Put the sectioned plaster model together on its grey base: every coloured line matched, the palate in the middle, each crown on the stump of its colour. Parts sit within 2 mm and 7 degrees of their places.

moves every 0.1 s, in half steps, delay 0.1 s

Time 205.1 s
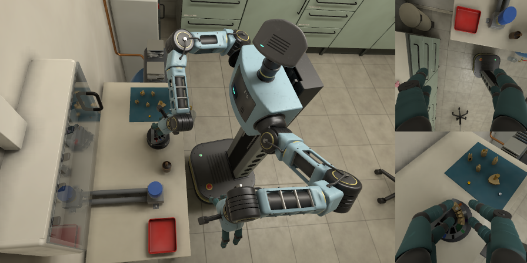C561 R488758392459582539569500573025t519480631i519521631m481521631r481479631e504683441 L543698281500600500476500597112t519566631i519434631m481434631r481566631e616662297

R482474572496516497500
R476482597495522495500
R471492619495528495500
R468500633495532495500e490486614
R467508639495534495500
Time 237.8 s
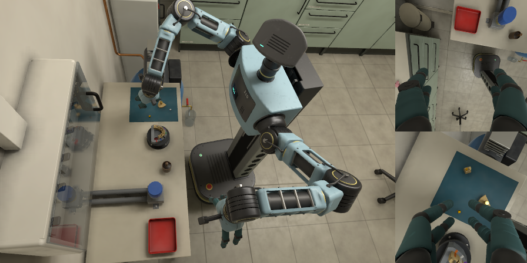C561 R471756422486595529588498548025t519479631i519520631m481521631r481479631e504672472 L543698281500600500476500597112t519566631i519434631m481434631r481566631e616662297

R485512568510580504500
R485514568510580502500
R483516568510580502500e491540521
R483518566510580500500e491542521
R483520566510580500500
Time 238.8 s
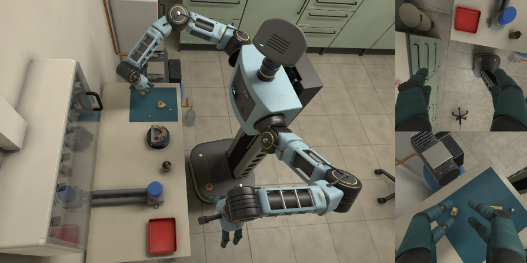C561 R465763447524590536584499445025t519479631i519520631m481521631r481479631e501686480 L543698281500600500476500597112t519566631i519434631m481434631r481566631e616662297

R495532521502524500500
R500522510502512500500
hold
R502504502
hold
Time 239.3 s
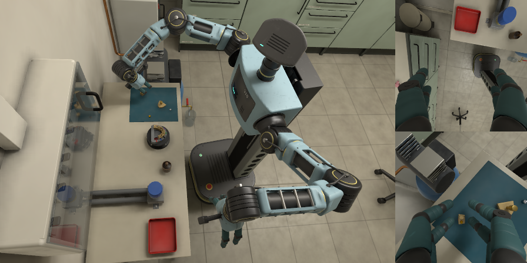C561 R464769451532589533572500431025t519479631i519520631m481521631r481479631e500690480 L543698281500600500476500597112t519566631i519434631m481434631r481566631e616662297

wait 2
R502508500
R502518498
R502528498
R502532500498500502500
R502528502e496526499
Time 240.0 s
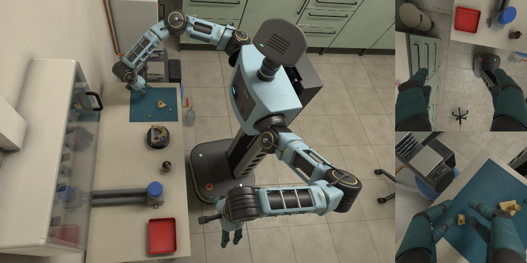C561 R464771451532589533572500431025t519479631i519520631m481521631r481479631e499691479 L543698281500600500476500597112t519566631i519434631m481434631r481566631e616662297

R502520502t500506500i500495500m500494500r500505500e497526504
hold
R504506503500500500500t500506500i500495500m500494500r500505500
Rt500506500i500495500m500494500r500505500
R502500502t500506500i500495500m500494500r500505500
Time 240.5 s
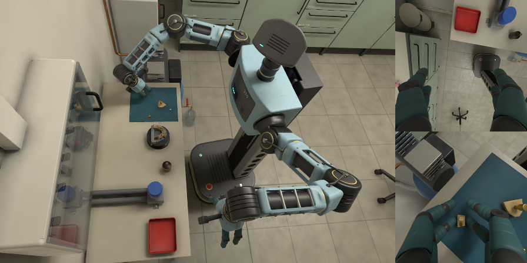C561 R464775451531589532572500431015t519485631i519516631m481516631r481483631e499695479 L543698281500600500476500597112t519566631i519434631m481434631r481566631e616662297

Rt500506500i500495500m500499500r500503500
Rt500506500i500495500r500500499
Rt500506500i500495500r500500499
Ri500495500m500499499
Ri500495500
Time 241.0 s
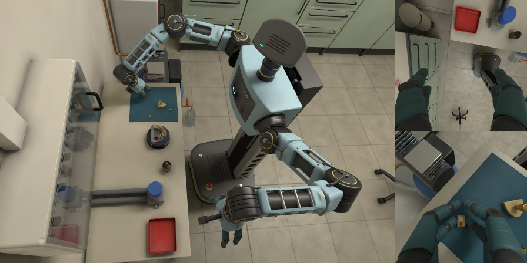C561 R464775451531589533572500431000t519494632i519509631m481515632r481484631e499695479 L543698281500600500476500597112t519566631i519434631m481434631r481566631e616662297

Rt500503498i500495497m500493497r500506498
hold
Ri500496497m500493498
hold
R502498502t500503499
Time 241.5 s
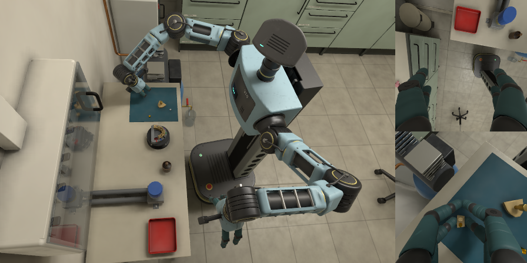C561 R464775451532589533572500431000t519495631i519508631m481513631r481485631e499695479 L543698281500600500476500597112t519566631i519434631m481434631r481566631e616662297

R502492502
R502482500500498500500
R505464495500492500500
R507448485500482500500
R511440469500464500500
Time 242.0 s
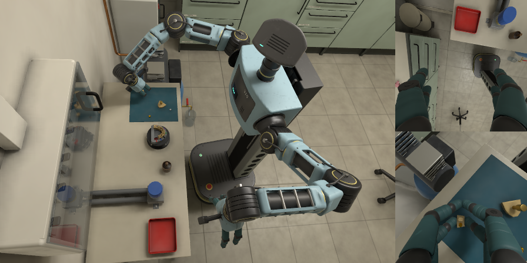C561 R464773451531589533573500431000t519495631i519508631m481513631r481485631e499694480 L543698281500600500476500597112t519566631i519434631m481434631r481566631e616662297

R515438456500448500500i500496498
R517444444500436500500
R518452438500428500500t500502498
R519460434500426500500
R519464432500424500500t500502499i500496499
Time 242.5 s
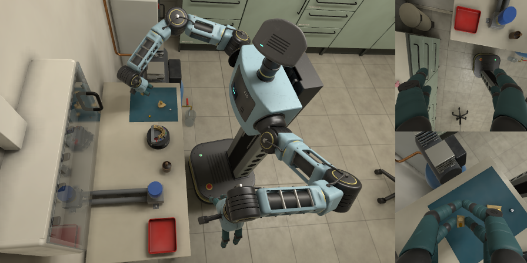C561 R466762442518589541591500459000t519495631i519508630m481513631r481485631e500687477 L543698281500600500476500597112t519566631i519434631m481434631r481566631e616662297

R519468432500424500500
R519472432500422500500
R519476432500422498500t500502499
R519478430500424500500i500497498e505474466
R519480430500424500500
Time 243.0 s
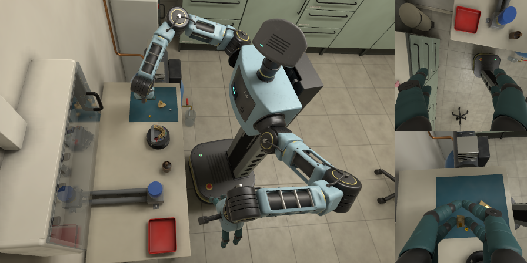C561 R468756429495589545600500510000t519495631i519508631m481513631r481485631e500682471 L543698281500600500476500597112t519566631i519434631m481434631r481566631e616662297

R520482428498424500500
R520484428498424500500
R520486428498424500500
R520486428500424500500
R522488427500422500500
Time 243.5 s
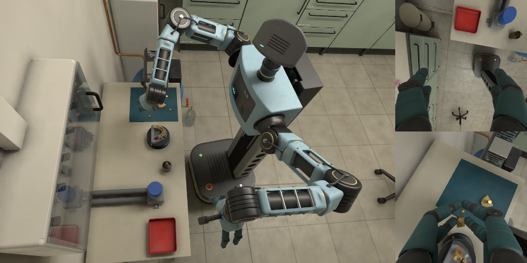C561 R471753414474589537582500558000t519495630i519508630m481513631r481485631e501678465 L543698281500600500476500597112t519566631i519434631m481434631r481566631e616662297

R522490425500422500500
R522492427500422500500
R522494427498424500500
R522496425498424500500
R524500425498424500500
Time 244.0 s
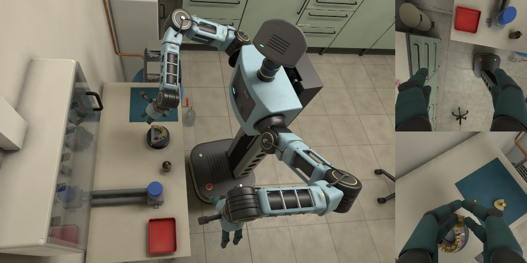C561 R474751399459589520542499591000t519495630i519508630m481513631r481485631e502677460 L543698281500600500476500597112t519566631i519434631m481434631r481566631e616662297

R524502425498424500500e503498484
R524508429498426500500
R523512435498432500500
R520522449498444500500
R516528462498458500500
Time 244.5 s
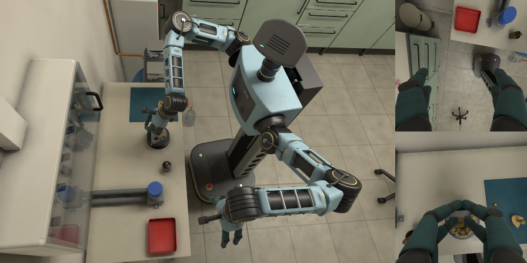C561 R479752383455589497493499600000t519495630i519508630m481513631r481485631e502677457 L543698281500600500476500597112t519566631i519434631m481434631r481566631e616662297

R510530477
R506528491
R502518498500494500500
hold
R502502502
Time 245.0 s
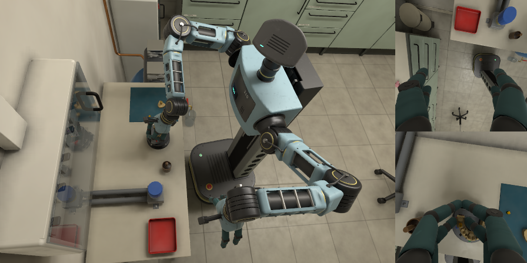C561 R480757378457589489475500597000t519495630i519508630m481513631r481485631e501680456 L543698281500600500476500597112t519566631i519434631m481434631r481566631e616662297

hold
R502500502
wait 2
R501504504500502500500
R499510504500502498500
R499512504
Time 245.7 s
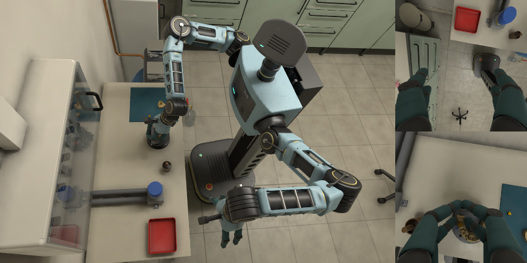C561 R480758378457589489474500597000t519495630i519508630m481513631r481485631e501680456 L543698281500600500476500597112t519566631i519434631m481434631r481566631e616662297

R500514502
R502512502
R502510502
R502508502
R502506502
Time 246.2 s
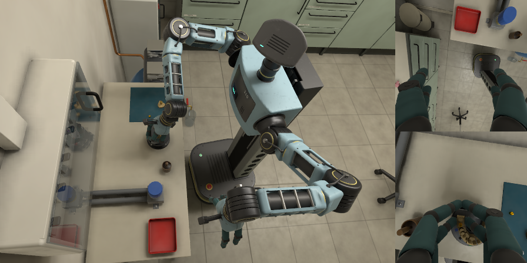C561 R480761378457590489475500597000t519495630i519508630m481513631r481485631e501682455 L543698281500600500476500597112t519566631i519434631m481434631r481566631e616662297

hold
hold
R502502502
hold
hold
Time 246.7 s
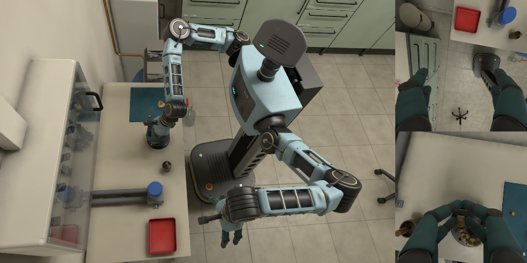C561 R480761378457590489475500597000t519495630i519508630m481513631r481485631e501682455 L543698281500600500476500597112t519566631i519434631m481434631r481566631e616662297

hold
R502502502
R502504502i500497499
Rt500497500i500501500m500498499r500503499
Rt500489501i500508501m500503500r500498500
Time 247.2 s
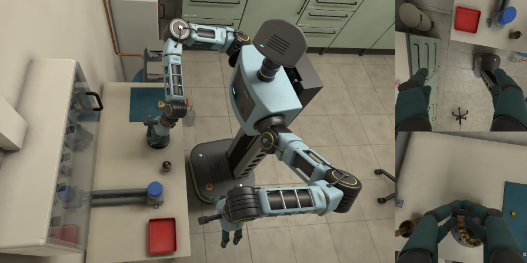C561 R480762378457590489475500597000t519495630i519508630m481513631r481485631e501683455 L543698281500600500476500597112t519566631i519434631m481434631r481566631e616662297

Rt500485501i500513501m500507500r500495500
Rm500507500r500494501
Rt500493500r500496500
Ri500503500
Rm500501500
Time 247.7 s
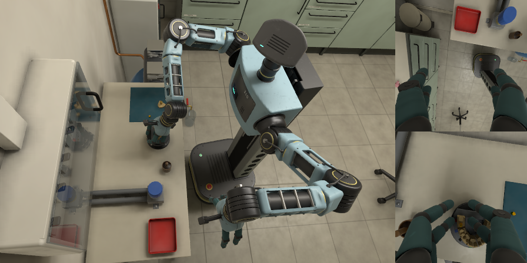C561 R480762378457590489475500597025t519479631i519521631m481521631r481480631e501683455 L543698281500600500476500597112t519566631i519434631m481434631r481566631e616662297

hold
R502492502
R502484502
R502470502
R502458502
R502458502
R502466502
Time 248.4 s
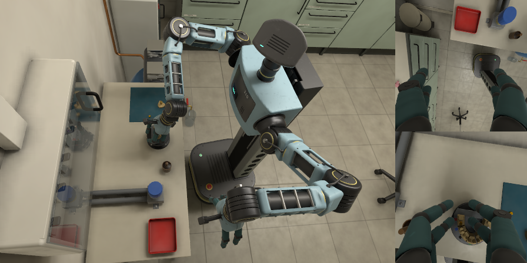C561 R480759378457590489474500597026t519479631i519521631m481521631r481479631e501681455 L543698281500600500476500597112t519566631i519434631m481434631r481566631e616662297

R500478502
hold
hold
hold
hold
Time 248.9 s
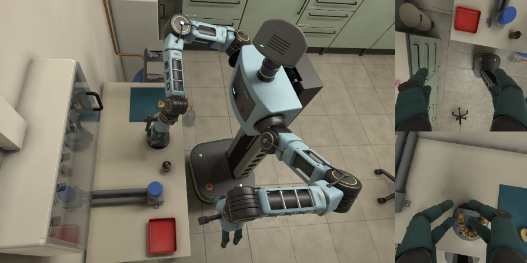C561 R480754378457590489475500597026t519479631i519521631m481521631r481479631e501679456 L543698281500600500476500597112t519566631i519434631m481434631r481566631e616662297

Rt500498501i500502501m500502501r500498501
Rt500487503i500513503m500513503r500487503
Rt500473503i500529503m500529503r500471503
Rt500463500i500539500m500539500r500464501
Rt500467497i500534497m500535497r500465497
Ri500522496m500522496
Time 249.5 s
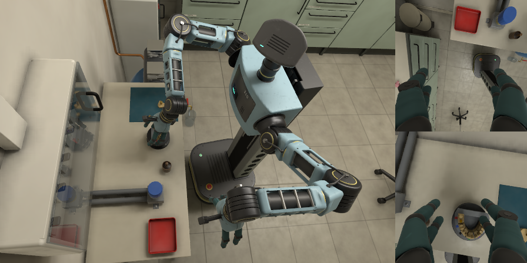C561 R480754378457590489475500597086t519448634i519550635m481550635r481451635e501679456 L543698281500600500476500597112t519566631i519434631m481434631r481566631e616662297

hold
hold
hold
R502496502t500512500i500488500m500489500r500512500
R501494504i500488500
R501490506500498500500i500489500m500489500r500512500
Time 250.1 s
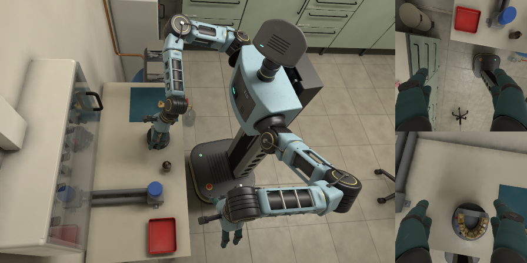C561 R480754378457590489475500597111t519436632i519564631m481564632r481436631e501679456 L543698281500600500476500597112t519566631i519434631m481434631r481566631e616662297

R501488508t500510499i500490499m500490499r500510499
R498486512500494500500t500510500i500490500m500490500r500511499
R497486518500492498500t500511495i500489495m500490496r500511494
R494486525500488498500t500512488i500488489m500489490r500513488
R493488533501486496500t500516482i500484484m500486485r500517483
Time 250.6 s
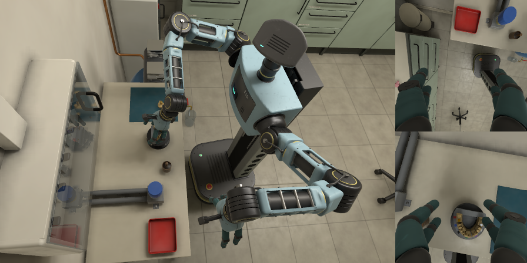C561 R480752379458590488472500596074t519455631i519546631m481547631r481455630e501678458 L543698281500600500476500597112t519566631i519434631m481434631r481566631e616662297

R489492541501482496500t500514485i500486484m500485484r500514485
R488496547501478496500t500510489i500489488m500488487r500510489
R485500552501476496500t500509494i500492491m500491490r500508492
R485504556503472496500t500508497i500492495m500492494r500508496
R484510560503472496500t500510499i500491497m500491497r500509498
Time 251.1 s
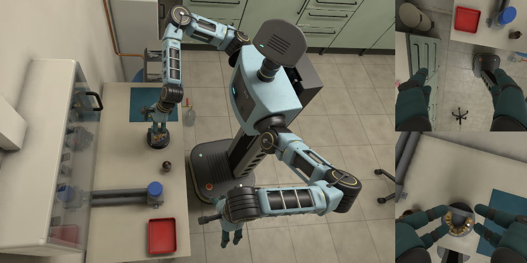C561 R478751386462591484461500592036t519475610i519527612m481527612r481474611e501678469 L543698281500600501476500597112t519566631i519434631m481434631r481566631e616662297

R484514562503470496500t500506499i500490499m500490499r500506499e507510568
R484520562503470494500t500505500i500495500m500495500r500506500e509512568
R484524562503470494500i500495500m500495500r500505500e510514562
R484530560503472494500t500502499i500499499m500498499r500502499
R487532557503472496500t500504498i500495497m500495497r500505497
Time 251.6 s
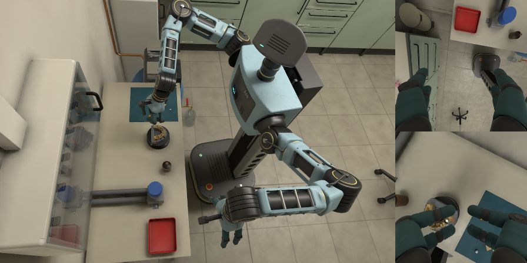C561 R474754398468592478443500582016t519485609i519517609m481517609r481483609e503680482 L543698281500600501476500597112t519566631i519434631m481434631r481566631e616662297

R487538555503474496500t500501500i500499500m500498500r500501500
R488542551502476498500t500499501
R489546545502480498500t500498501
R490548539502482498500
R493548531502486498500
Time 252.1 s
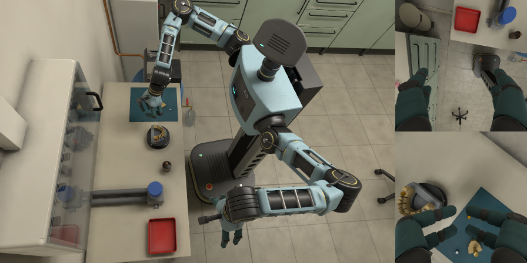C561 R472761408475593475430500571013t519486609i519515609m481514609r481486609e504685492 L543698281500600500476500597112t519566631i519434631m481434631r481566631e616662297

R496546526502488498500
R499542520
R500538514500494500500
R500534510
R501530506500498500500
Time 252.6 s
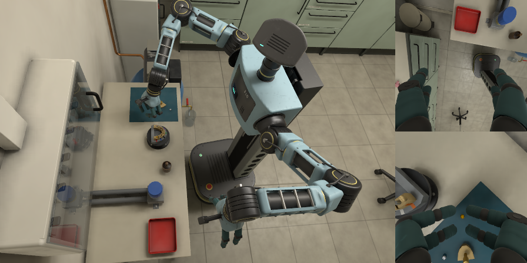C561 R471770412478594474424500565013t519485609i519515609m481514609r481485609e505690494 L543698281500600500476500597112t519566631i519434631m481434631r481566631e616662297

R499526504
R502520502
R502514502
R502508502
hold
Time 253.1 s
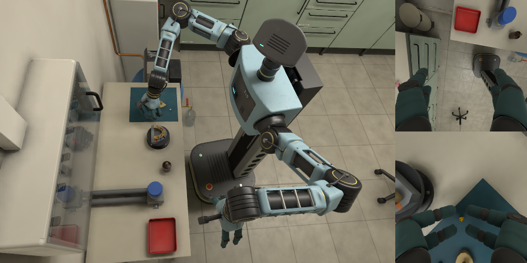C561 R470775413478594474424500565013t519485609i519515609m481514609r481485609e504692494 L543698281500600500476500597112t519566631i519434631m481434631r481566631e616662297

R502502502
hold
hold
R500510500500506500500
R498518500500512500500
R500526500
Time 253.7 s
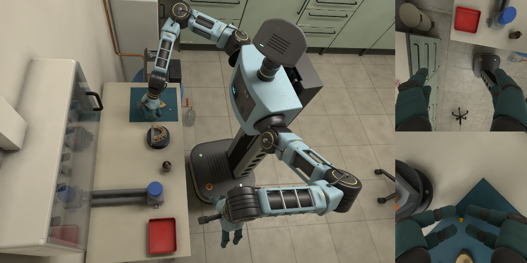C561 R470776413478594474424500565013t519485609i519515609m481514609r481485609e504692493 L543698281500600500476500597112t519566631i519434631m481434631r481566631e616662297

R500528502e494506487
R502524502
R502522502
R502516502
R502512502
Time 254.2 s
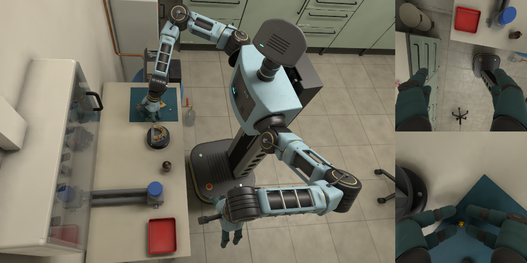C561 R470781413477594475427500569013t519485609i519515609m481514609r481485609e503694491 L543698281500600500476500597112t519566631i519434631m481434631r481566631e616662297

hold
R502504502
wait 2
R502500502t500505500i500495500m500495500r500505500
R502498502
R502496502t500505500i500495500
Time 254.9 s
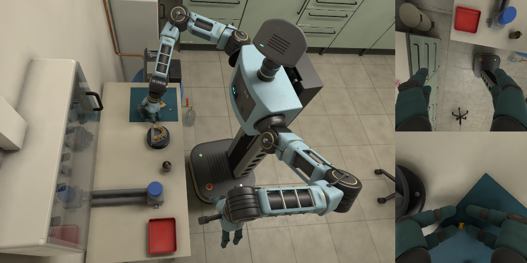C561 R470783413477594475427500568012t519486609i519514609m481514609r481486609e503694491 L543698281500600500476500597112t519566631i519434631m481434631r481566631e616662297

Rt500505500i500495500m500495500r500505500
Rt500505500i500495500m500495500r500505500
Rt500505500i500495500m500495500r500505500
Rt500500499i500499499m500499499r500501499
Rt500500498i500499498m500498497r500502497
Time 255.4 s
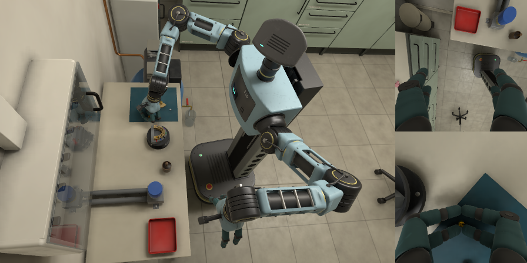C561 R470782413477594475427500569000t519494610i519507609m481508610r481492610e503694491 L543698281500600500476500597112t519566631i519434631m481434631r481566631e616662297

R500494502m500498497r500502497
R500484500t500501499i500498498m500497497r500503497
R502466498500502500500i500499499m500497498r500503498
R505448493500504500500m500498499r500502499
R509430479500510500500
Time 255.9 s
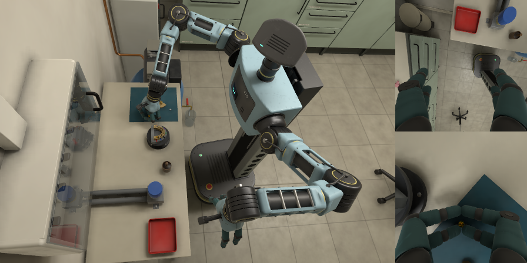C561 R470780412477594475427500569000t519493608i519507608m481509609r481492609e503693491 L543698281500600500476500597112t519566631i519434631m481434631r481566631e616662297

R515420460500516500500
R523414435500524500500
R530418416500532500500e484456422
R537428399500538500500
R540442389500542500500
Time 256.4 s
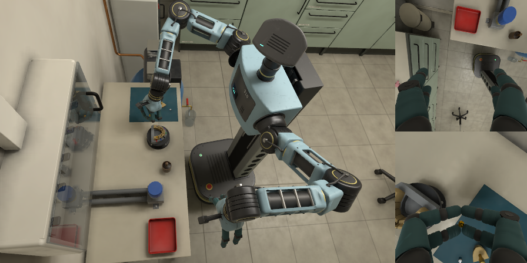C561 R472766404474594478436500577000t519493608i519507608m481509609r481492609e502687486 L543698281500600500476500597112t519566631i519434631m481434631r481566631e616662297

R542460389500542500500
R539476395500540500500
R534496414498534502500
R527510433498526502500
R519520460498516502500
